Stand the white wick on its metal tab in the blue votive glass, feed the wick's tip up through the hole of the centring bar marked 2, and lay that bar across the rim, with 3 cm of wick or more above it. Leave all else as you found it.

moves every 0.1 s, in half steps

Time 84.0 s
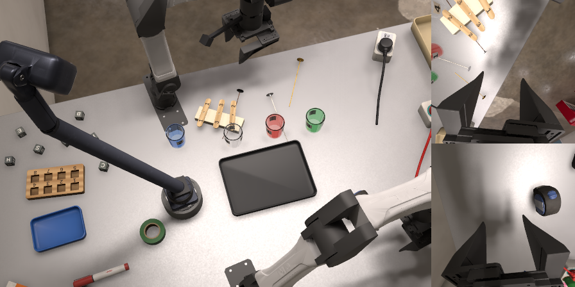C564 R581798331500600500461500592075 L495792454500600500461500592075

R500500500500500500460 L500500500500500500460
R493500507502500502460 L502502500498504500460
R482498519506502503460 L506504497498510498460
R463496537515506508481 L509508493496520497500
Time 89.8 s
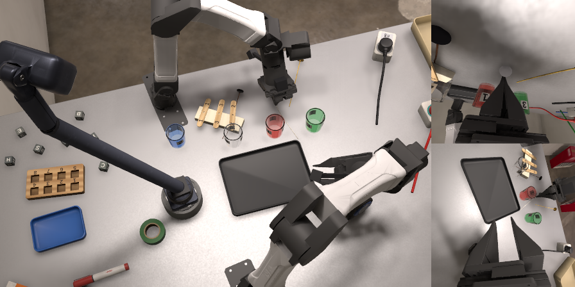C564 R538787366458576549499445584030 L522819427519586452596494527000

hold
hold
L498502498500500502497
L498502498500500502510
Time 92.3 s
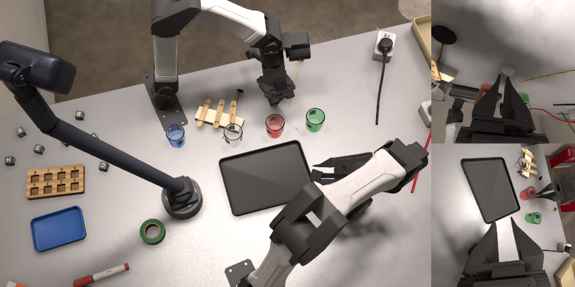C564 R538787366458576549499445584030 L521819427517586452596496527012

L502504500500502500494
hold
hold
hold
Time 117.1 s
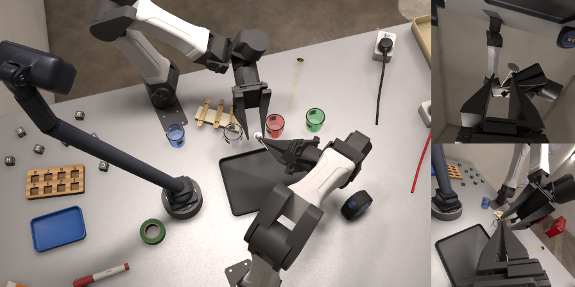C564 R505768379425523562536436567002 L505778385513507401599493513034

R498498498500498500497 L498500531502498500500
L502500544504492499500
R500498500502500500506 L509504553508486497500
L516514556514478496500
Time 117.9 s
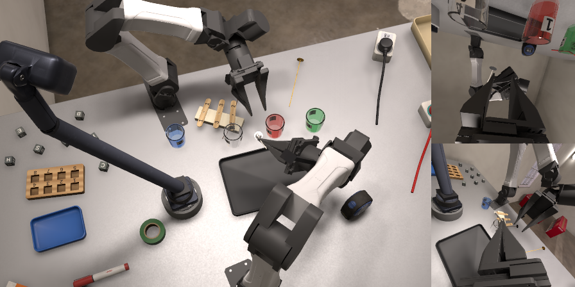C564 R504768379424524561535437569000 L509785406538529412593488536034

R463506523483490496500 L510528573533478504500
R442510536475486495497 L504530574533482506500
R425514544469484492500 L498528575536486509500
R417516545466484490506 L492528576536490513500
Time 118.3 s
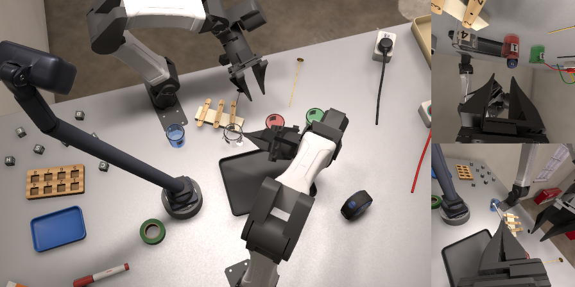C564 R492770386420537548525448582000 L509792421545551426589483543034

R415516544466486488500 L486528579536496515500
R411516544468488488500 L478528580537500519500
R409516543470488486497 L470524575533506522500
R405516543470490484500 L463520572529512524500
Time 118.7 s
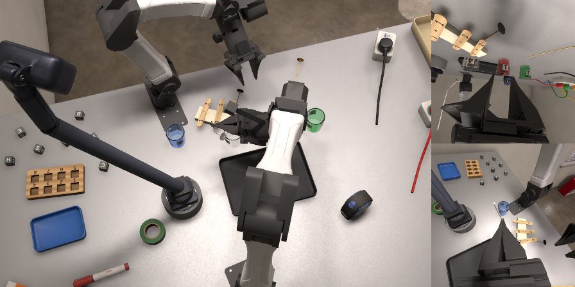C564 R474774395421552531513466593000 L504797436535572440592486537034

R402516539474492483506 L460514566526516527500
R404518533478494483500 L460510560522518525500
R415522526480496487500 L464506551515516522500
R434524521487498490497 L473504538508514517500
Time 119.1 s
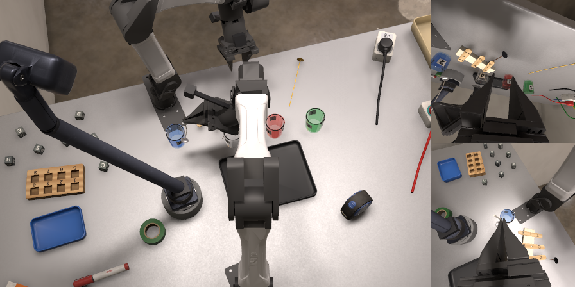C564 R456777401426564519507478597002 L497799447516584447597497525034

R459522512491498493500 L485500522504510512500
R481518507497500496505
R495512505500500498500 L497498504
hold
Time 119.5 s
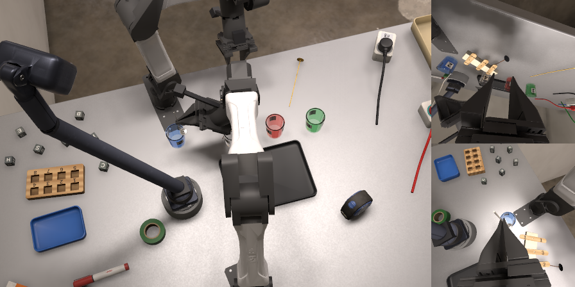C564 R453780402427566518506480598002 L495799449511584448598500522034

hold
hold
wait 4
R496500503498500500500
R493498505494498503500
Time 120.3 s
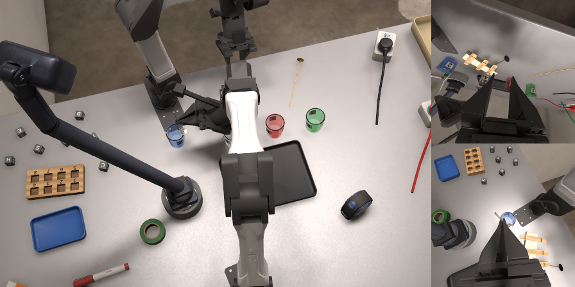C564 R453780402427566517506481598002 L495799449511584448598501522034

R487496508489496508500
R481498509485496512500
R481510509485494512500
R487522508485494512500
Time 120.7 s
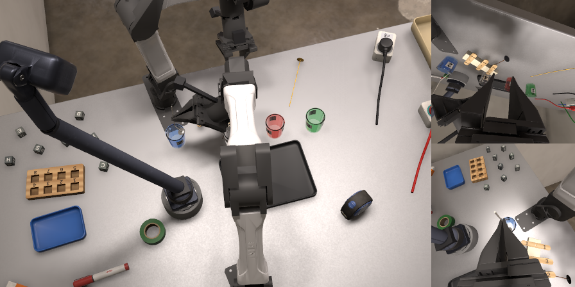C564 R450781404422562510504489599002 L495799449511584448598500522034

R495530507487496510500
R497536504489496508500
R500534502
R502532500496498503500
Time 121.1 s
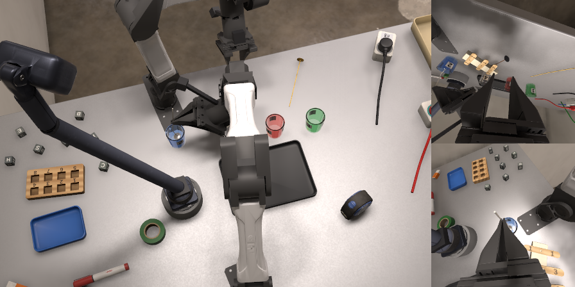C564 R449787405419559505502495600002 L495799449511584448598500522034

R502522500
R502518500
hold
hold
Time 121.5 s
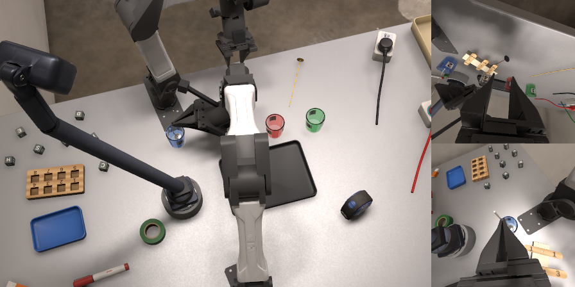C564 R449789405419559504502495600002 L495799449511584448598500522034

hold
hold
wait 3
R500510500
R498514500
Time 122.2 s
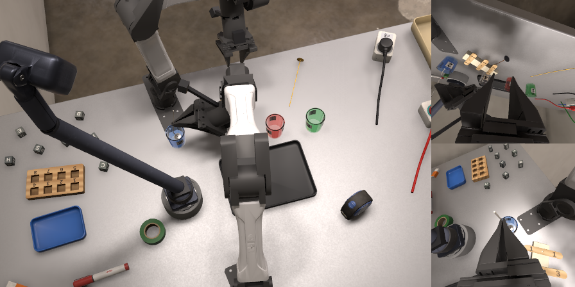C564 R449789405419559504502495600002 L495799449511584448598500522034

R500520500
R498520498
R498516498
R500512500
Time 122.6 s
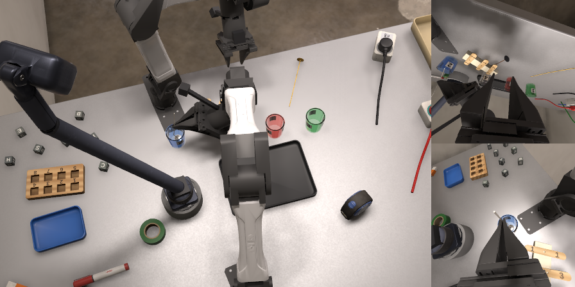C564 R449792404419559504502495600002 L495799449511584448598500522034

R500508500498500500500
R496506497
hold
hold
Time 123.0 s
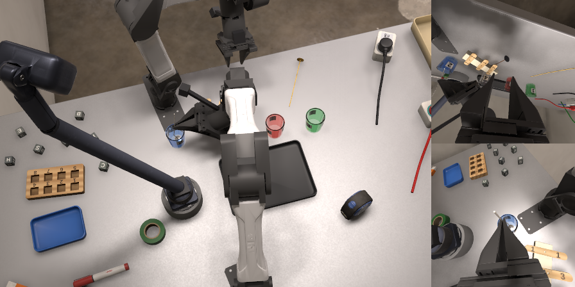C564 R449793404419559504502496600002 L495799449511584448598500522034

hold
R498504500498500500540
R498504500498500500540
R500502500500500500539
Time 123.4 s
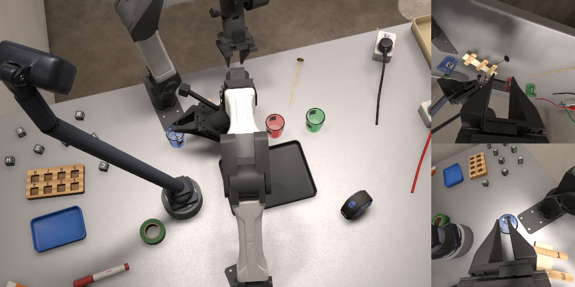C564 R449793404419559504502496600028 L495799449511584448598500522034

hold
hold
hold
R504498497
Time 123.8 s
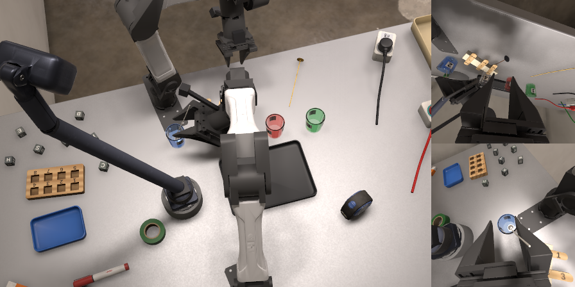C564 R449793405419559504502496600045 L495799449511584448598500522034

R512492498
R524480497
R540464501
R549446504500502502530 L500500500
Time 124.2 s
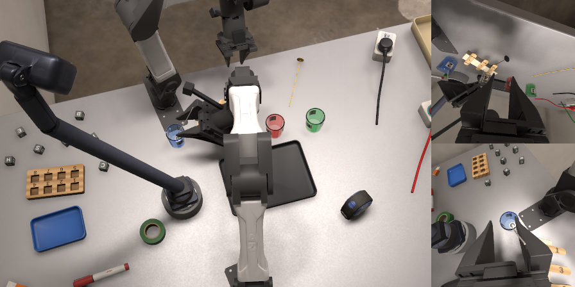C564 R453790404419559503502497600045 L495799449511584448598500522034

R548428510501506504500
R544410514503510508500
R545394520503512510500
R551388521504516512500
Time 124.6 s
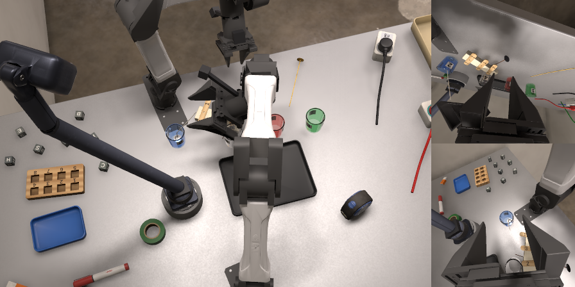C564 R463775406417555508508497600075 L495799449511584448598500522034

R559390522504518514500
R570406523502520514500 L499502496502502500500
R578420528502522516500 L500506488502508498500
R587440529500524518500 L499512474501516496500
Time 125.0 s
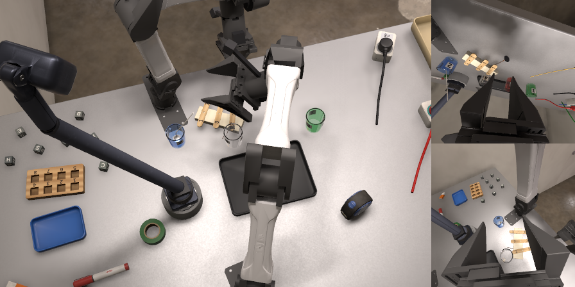C564 R476755412415547524521490597075 L495800448511585448598500520034

R591462518493524521500 L496520458503524496500
R597486513489526524500 L495524444503530494500
R600510509489526526500 L494526438503534494500
R596538509495522523500 L495524446503530494500
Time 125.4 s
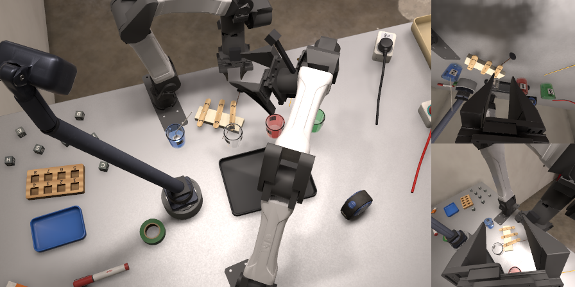C564 R495751417415535539539494592075 L495804438504585448600496502034

R586560507500520518500 L497518462501524496500
R563562506504514514500 L497512480502514498500
R543554502501510510500
R524530499503506506500
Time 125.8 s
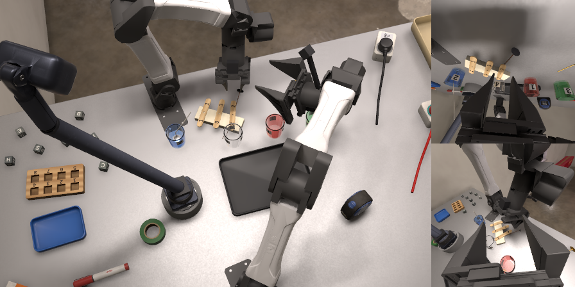C564 R509763419417527548549497587075 L494806432500585448599494490034

L498500500
hold
R502498498
hold
hold
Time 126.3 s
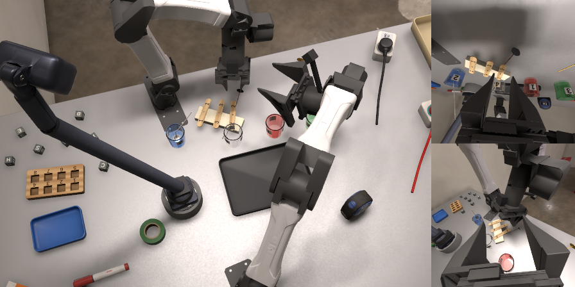C564 R510765419417526549550497586075 L494806432500585448599494490034

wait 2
R502496498 L498514488500502500500
L497528476498502500500
L494540471498504500500
L495542474
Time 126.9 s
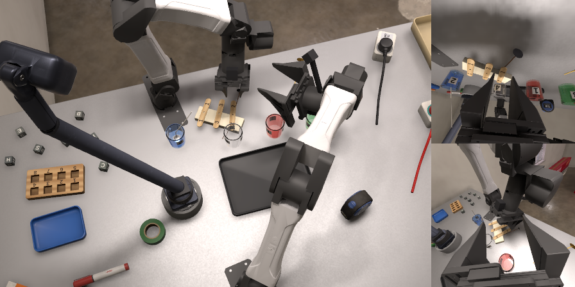C564 R510765419417526549550497586075 L494811429499585447599494489034

L498536482498502500500
L499526492
L500514498
hold
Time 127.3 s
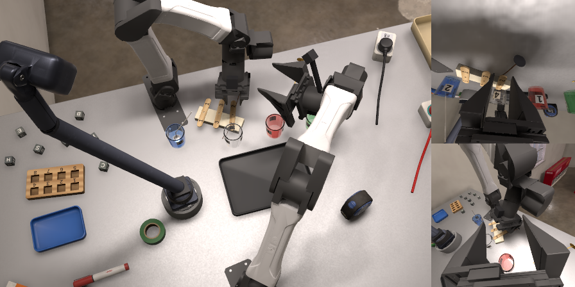C564 R510765419417526549550497586075 L494816427499585447599494489034

hold
L497502496500500500477
hold
hold
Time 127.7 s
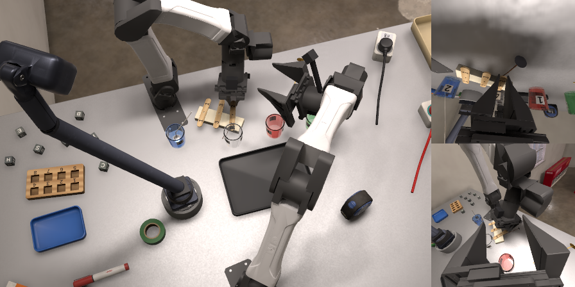C564 R510765419417526549550497586075 L494816426499585447599494489014

hold
hold
L500502500500502500496
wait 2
L503490504
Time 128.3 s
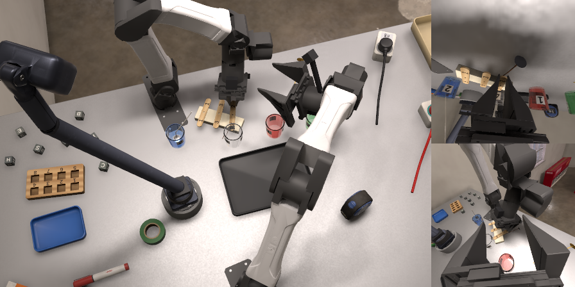C564 R510765419417526549550497586075 L494816426499585447599494488014

L501478508500500500500
L500462512500498502500
L494450515503492504500
L485442510507484509500
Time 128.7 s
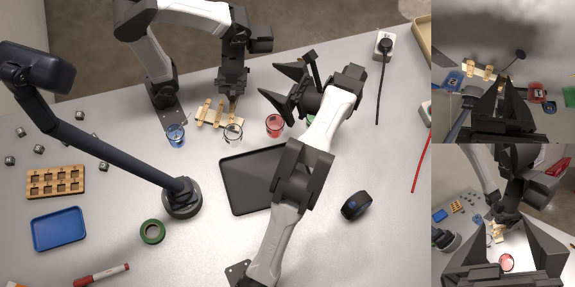C564 R510765419417526549550497586075 L493810428498585447599496490014

L474440501512476515500
L467442494514470516500
L466446490514470516500
L466452488514470514500
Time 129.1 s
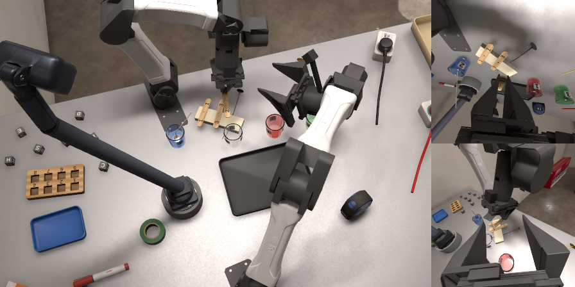C564 R510765419417526549550497586075 L487799428498589454599506508014

L466456486512468513500
L465456482512466511500
L465456480512462511500
L465458477509462509500
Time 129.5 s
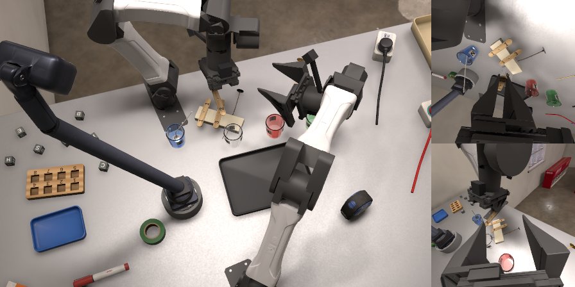C564 R510765419417526549550497586075 L481790424500592461594513532014

R500498500 L465462477507462507500
R495504505500498498500 L467464476505464505500
R489512512497494494500 L467464476505464505500
R475528522497490490500 L467466476503464504500
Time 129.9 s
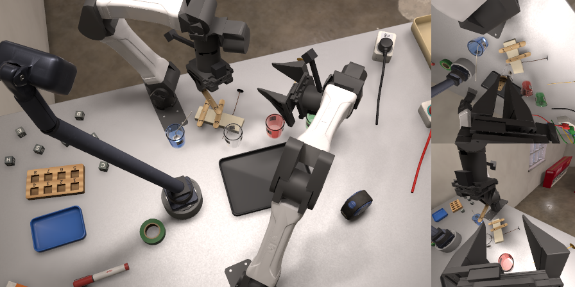C564 R509766420416528547548497587075 L474783419505594466582515556014

R460544530494486487500 L470470474501464504500
R449554529492482483500 L472474471498464502500
R447556529493482481500 L471478468496464503500
R451554525494482483500 L472484469496468503500
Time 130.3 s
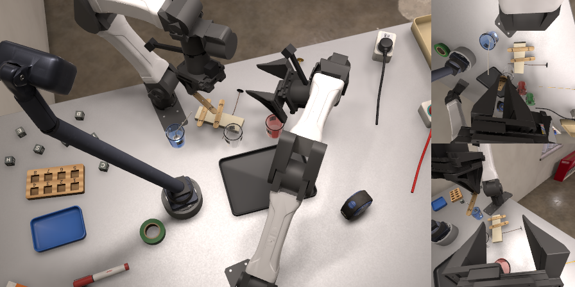C564 R500775425415538537538495592075 L469778413512594467565518574014

R455552522494482485500 L474490471496474501500
R464542517494484487500 L481498480496484501500
R475534509495490491500 L487504490498492500500
R486520504
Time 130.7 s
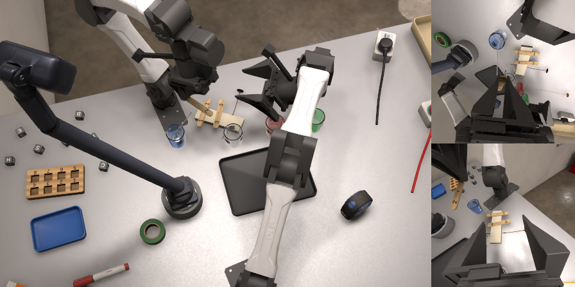C564 R493782428416546527528494596075 L464777409515593467554520581014

R494510503498498498500 L498502498
hold
hold
R498504498
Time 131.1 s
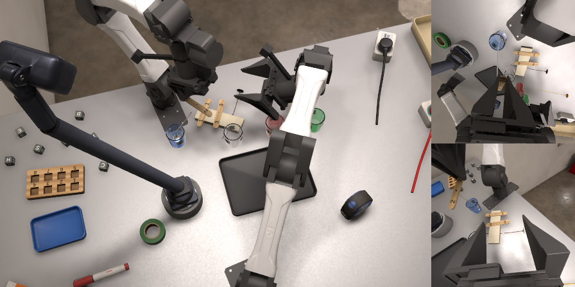C564 R492783429416547527527494596075 L464778409515593467554520582014

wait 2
L497506496
L493512491
L490514489
L491514491
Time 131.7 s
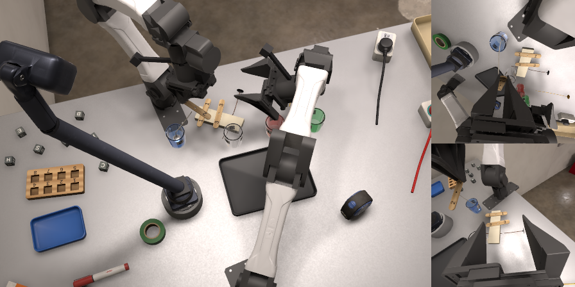C564 R492783429416547527527494596075 L463779408515593467554520581014

L493508495
hold
hold
L500502500
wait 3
L500502498
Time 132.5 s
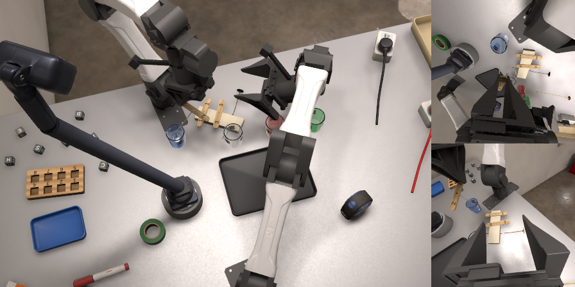C564 R492783429416547527527494596075 L462780407515593467554520582014

L498504498
hold
hold
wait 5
L500502498
